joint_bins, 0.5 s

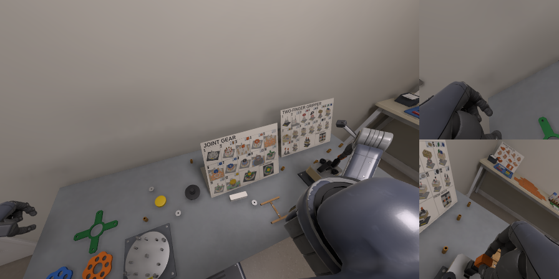R joints 89 43 -28 81 6 -79 31, 264 -740 216, 13 -7 -99, 2 -100 8, 2, tips 16 35 124, 16 60 125, 7 45 63, -10 43 56, -22 41 51. L joints 82 27 -37 116 38 -91 -15, 405 439 252, 17 3 -99, -97 -17 -17, 14, tips 15 -26 124, 15 -68 125, 7 -43 74, -10 -40 66, -22 -39 59. Torso joints 664. Base. Head -20 46. Camera 107 -28 727, 65 -24 -72, -34 -94 0

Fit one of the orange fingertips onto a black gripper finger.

120 135 119 120 111 118 129 0 128 128 128 128 128 128 128 128 128 128 128 128 128 128 128 128 128 128 128 128 128 128 38 128 128 128 128 128 128 128 128 128 128 128 128 128 128 128 128 128 128 128 128 128
